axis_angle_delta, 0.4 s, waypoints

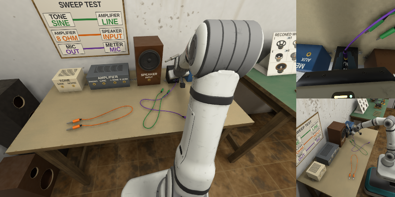R 620 -200 875, 57 -19 -80, 9 98 -17, 11. Base. Camera 4 131 1331, 71 -17 -68, -23 -97 0

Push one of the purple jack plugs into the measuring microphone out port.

position: 1.4 -0.1 0.0; rotation: -0.11 -0.66 -0.75 1.0; gripper: 0.0
base: 0.0 0.0 0.0
